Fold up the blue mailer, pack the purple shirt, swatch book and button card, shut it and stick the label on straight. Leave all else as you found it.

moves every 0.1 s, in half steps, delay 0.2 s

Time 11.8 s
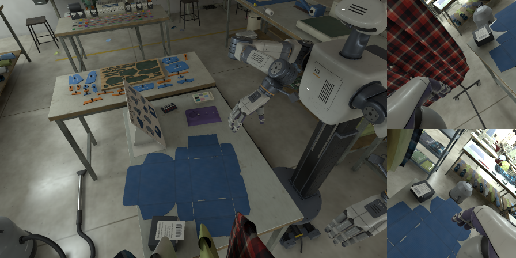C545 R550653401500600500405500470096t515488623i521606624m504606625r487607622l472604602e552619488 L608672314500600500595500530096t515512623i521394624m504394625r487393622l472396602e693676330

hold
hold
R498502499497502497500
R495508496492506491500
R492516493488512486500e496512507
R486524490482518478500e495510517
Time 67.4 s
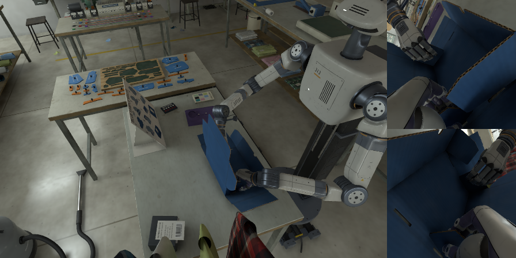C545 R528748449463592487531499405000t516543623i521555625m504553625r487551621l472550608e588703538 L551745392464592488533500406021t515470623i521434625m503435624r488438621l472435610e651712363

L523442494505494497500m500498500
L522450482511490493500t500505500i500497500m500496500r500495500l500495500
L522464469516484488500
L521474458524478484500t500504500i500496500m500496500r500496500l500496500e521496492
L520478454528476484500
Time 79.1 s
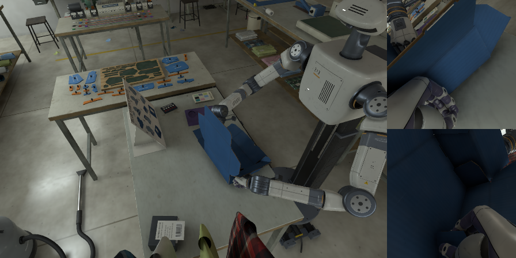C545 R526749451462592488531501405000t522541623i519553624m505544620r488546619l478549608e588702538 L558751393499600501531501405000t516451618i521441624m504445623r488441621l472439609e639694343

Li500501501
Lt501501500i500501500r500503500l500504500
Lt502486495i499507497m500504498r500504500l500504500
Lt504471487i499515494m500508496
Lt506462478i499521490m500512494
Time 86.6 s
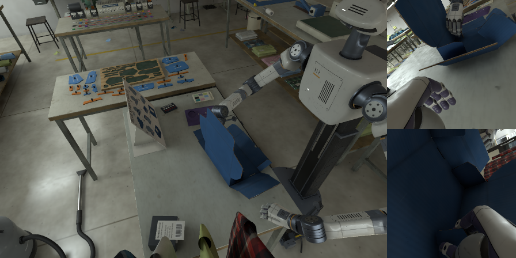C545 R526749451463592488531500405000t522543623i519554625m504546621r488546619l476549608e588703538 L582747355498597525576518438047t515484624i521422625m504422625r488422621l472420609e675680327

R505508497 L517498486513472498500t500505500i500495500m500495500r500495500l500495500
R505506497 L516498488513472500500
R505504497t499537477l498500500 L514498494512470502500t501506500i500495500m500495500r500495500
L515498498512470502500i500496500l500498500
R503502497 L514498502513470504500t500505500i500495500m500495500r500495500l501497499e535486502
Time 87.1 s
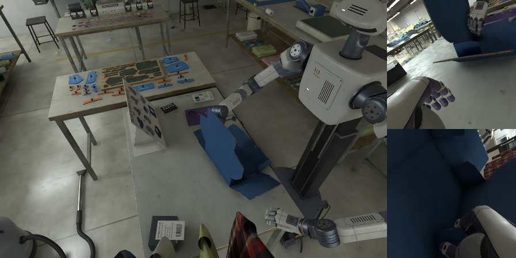C545 R527749451464592488531500405000t523543623i520555625m503545621r488545619l475549609e588702538 L586746352492594534588523458059t514490624i521416625m504416625r488415621l472413609e684676327

R502500499 L513500504515468505500i500496500r500496500l500496499e534488504
L511500505513468506500t500505500i500495500m500495500r500495500l500495498e537494509
R502500499 L510500509513466506500m500496500r500496500
Rt497536477m502493495 L511498512513466506500t500506500i500495500m500494500r500495500l500494498
L512498510515466505500m500496500
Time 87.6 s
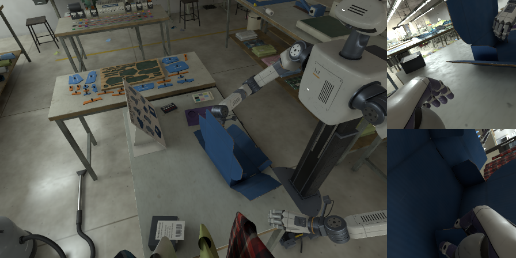C545 R527749451464593488531500405000t523543623i521555625m503546622r488545619l473549609e588702538 L589745353479589540595529486073t515497624i521409625m504409625r488408621l473408608e692672327

L512498510513468504500t500505500i500495500m500495500r500495500l499494498
L512500510513466506500
L511498512513466506500t500505500i500495500m500495500r500495500l500496498
L511500512513466506500
L509498511513468506500t500505500i500495500m500495500r500495500l500495497
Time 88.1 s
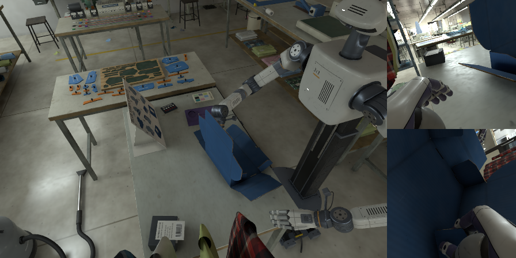C545 R527749450464593488531500405000t523543623i521555625m505546622r488545619l473549609e588702538 L591745356462583542593533517087t515504624i521402625m504402625r487402622l472402606e702675333

L511498512513466506500
L510498509511474504500
L505500506508486502500
hold
hold
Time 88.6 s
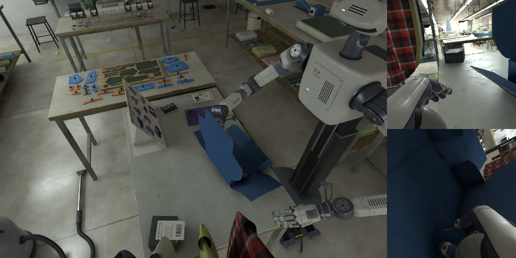C545 R527749451464593488531500405000t523543623i521555625m505546622r488545619l473549609e588702538 L593744358449577539584534543096t515510624i521398625m504397625r487396622l473400605e712681343

hold
hold
Rt497536478m500491494
L502500499
L504500499
hold
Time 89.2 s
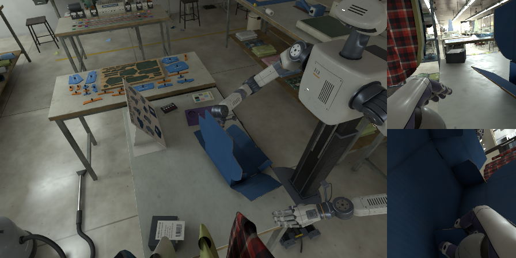C545 R527749450464593488531500405000t523543623i521555625m505546622r488545619l473549609e588702538 L593744358448576539583534544096t515510624i521398625m504397625r487396622l473400605e712682344

L502500501
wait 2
L500500500
L495496494501500502500
L486490485502502507500
L475484471505502512500
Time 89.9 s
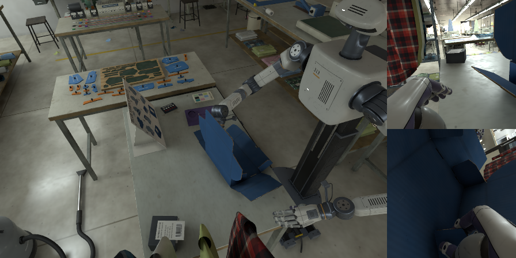C545 R527749450464593488531500405000t524543623i521555625m506546622r488545619l473549609e588702538 L594744358448576539583534544096t515510624i521398625m504397625r487396622l473400605e713682345

L471478460508504515500
L473476452512506516500e487552542
L479478447514506517500e482562551
L489484446516506515500e475568559
L500492452519506514500e469566561
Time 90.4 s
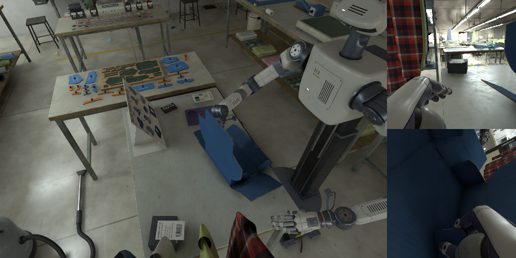C545 R527749450464593488531500405000t524543623i521555625m506546622r488545619l473549609e588702538 L588739350442568545581540543096t515510624i521398625m504397625r487396622l473400605e711689351

Rt497535479 L509498457522508511500e462564562
L518506468525508508500e458558560
L523512480525508506500e458550556
L523516492524508505500e462540549
Rm499490493 L519516500520506504500e467532540
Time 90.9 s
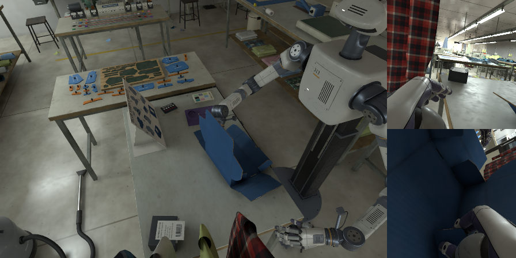C545 R527749450464593488531500405000t524543623i521555625m506546622r488545619l473549609e588702538 L589737340439553559579540546096t515510624i521398625m504397625r487396622l473400605e704705365

L514512502515504500500e477522526
L508508502508502500500e487512515
L504504501504502499500e494504505
hold
hold
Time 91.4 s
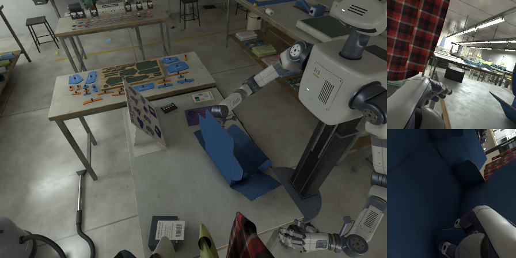C545 R527749450464593488531500405000t524543623i521554625m506546622r488545619l473549609e588702538 L593740340440543568580536548096t515510624i521398625m504397625r487396622l473400605e697712374

hold
R501502498
B500499501
R501502496 B500497502
R503502497500502500500 B500496502
R503502497 B500495503
R503502497500502500500 B500494504
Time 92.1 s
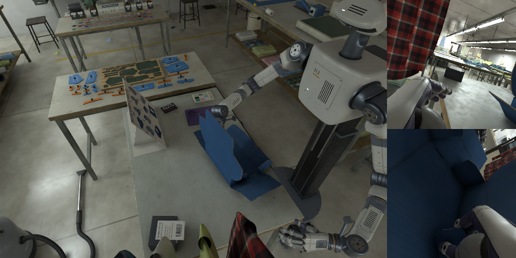C545 R527749450464593488531500405000t524543623i521555625m506546622r488545619l473549609e587702538 L593740341440543568580536548096t515510624i521398625m504397625r487396622l473400605e696712374

R504502495500502500500m500489492 B500493505
R504502493 B500492505
R504502493500502500500 B499491506
R505502491500504500500 B499490506
R507502492 B500488507
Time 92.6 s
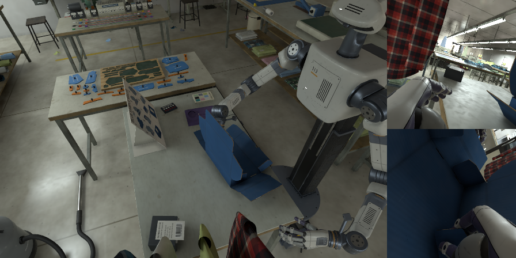C545 R527749450464593489531500405000t524543623i521555625m504546621r488545619l473549609e586703540 L594740343439543567580536549096t515510624i521398625m504397625r487396622l473400605e697712378

R506502489498504499500m501489491 B500488507
R506504489498504499500 B499487508
R506502489500504500500 B499486509
R508502490500504500500 B500485510
R506502489500504500500 B500485510
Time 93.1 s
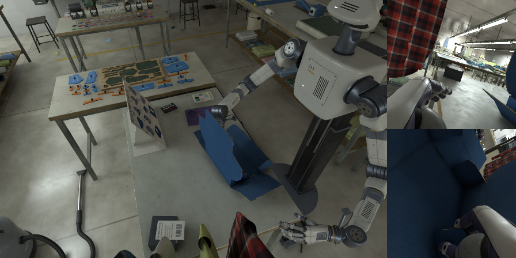C545 R527749450464593488531500405000t524543623i521554625m505546621r488545619l473549609e583704542 L596740347438543565578536551096t515510624i521398625m504397625r487396622l473400605e697712385

R504504489500504500500 B499485510
R505502487500506500500 B498484510
R505502487 B498483510
R507502488500504500500 B499483511
R505502487500504500500 B499483511
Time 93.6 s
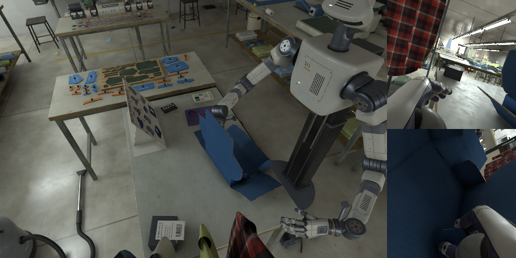C545 R527749450465593489531500405000t524543623i521554625m505546621r488545619l473549609e579705545 L598740352435543563576536554096t515510624i521398625m504397625r487396622l473400605e698712394

R504502484499506502500t496534480i499476487 B498482511
R504502484499506502500 B498482511
R504502486500506500500 B498482511
R502502486500506500500i500477489 B498483511
R502502486 B498483511
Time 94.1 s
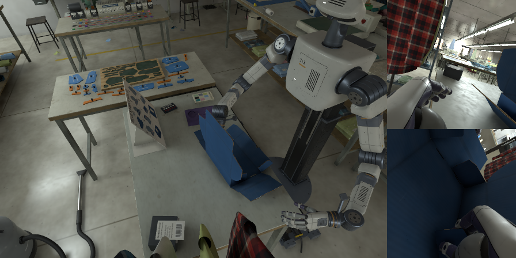C545 R527749450464593489531500405000t523543623i519554625m505546621r488545619l473549609e574706548 L600740359433543560574536557096t515510624i521398625m504397625r487396622l473400605e698712404

R504502486499504502500 B497483511
R502502486498506499500 B497483511
R504502487498506499500 B498483511
R503502486 B498484510
R503502486500504500500 B497485510
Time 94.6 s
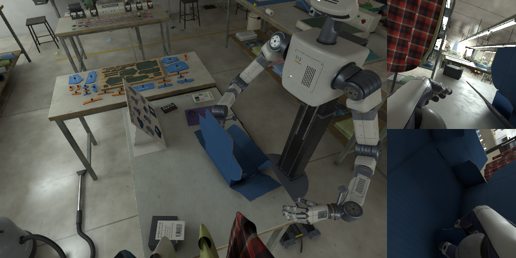C545 R527749451465593489531500405000t523543623i520554625m505546621r488545619l473549609e570708551 L603740365430543558572536560096t515510624i521398625m504397625r487396622l473400605e699712414

R500502487499504502500 B497485510
R502502488499504502500 B497485509
R502502488500504500500 B497486508
R501502489500504500500i500476487 B498488508
R500502488500504500500 B498489508
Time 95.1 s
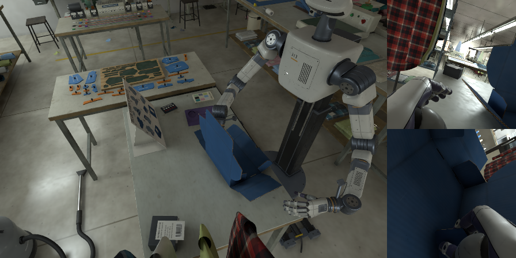C545 R527749451464593489531500405000t523543623i520554625m505546621r488545619l473549609e566709552 L605740371428543555569536562096t515510624i521398625m504397625r487396622l473400605e700712424

R500502488 B497489507
R500502491498504499500e510506490 B498490507
R501502494 B498491506
R500502493 B498492505
R500500493499502502500 B498493504
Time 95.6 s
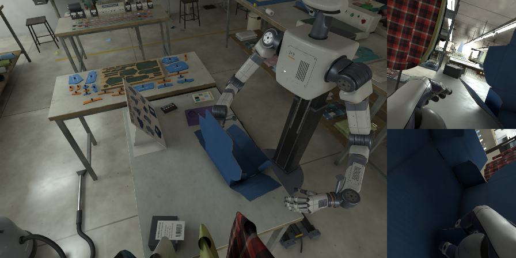C545 R527749450465593489531501405000t523543623i519554625m505546621r488545619l473549609e564709553 L607740375427543553568536564096t515510624i521398625m504397625r487396622l473400605e700712431

R499500495 B499494504
R500502496500502500500 B499495503
B499497502
R499502497t495533481i500477488m501488492 B499498501
hold
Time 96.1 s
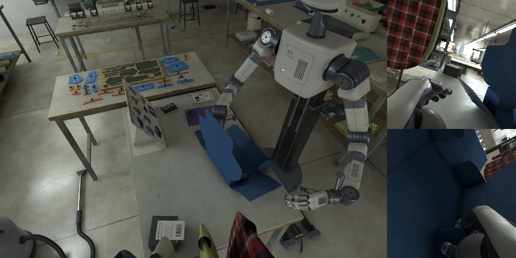C545 R527749450465593489531500405000t523543623i519554625m505546621r488545619l473549609e563710553 L607740378426543552567536565096t515510624i521398625m504397625r487396622l473400605e700712435

hold
hold
R500508500500500500500 L475526522t500502500i500496499m500497500r500497500l499495497
R500516500 L453548547500502500500
R500524500 L446546568
R497528501 L457524568
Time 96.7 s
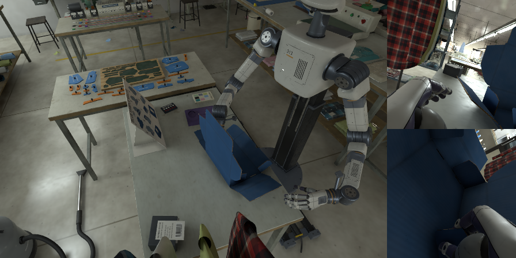C545 R527749450465593489531500405000t523543623i520554625m504545621r488545619l473549609e563710553 L607741380426543552567536565096t515511624i521397625m504396625r487395622l473400605e699712436

R496528502t495534480i499476487m501489492l496502501 L463510569
Rt499538476i499478489m500497499l497501501 L466506568
L468506562e505504543
L469504556500498500500e513498529
L471504553e519494518
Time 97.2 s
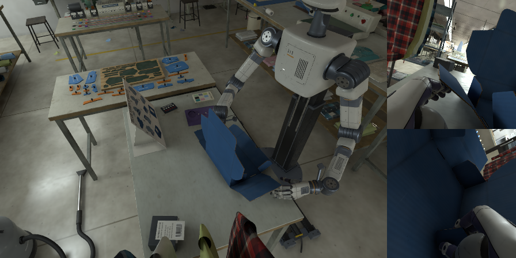C545 R527750450464592488531499405000t523543623i520554625m505545620r488545619l476548608e564710553 L597747395427543553567536565096t515512623i521394624m504394625r487393622l473399604e695716447

L474502552500498500500e522490511
L476502548e521492508
L476500544e512496512
L475502541e505498515
L477500538e506498510
